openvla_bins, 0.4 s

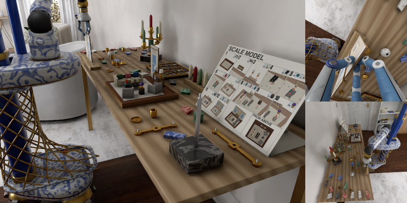R -484 -494 1803, 0 92 40, 92 -16 35, 4, tips 0 -12 146, 7 6 145, -7 6 145. Base. Camera 1231, 0 -92 -40

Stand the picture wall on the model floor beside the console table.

128 126 127 128 128 128 27 128 134 124 122 125 123 135 124 123 128 128 128
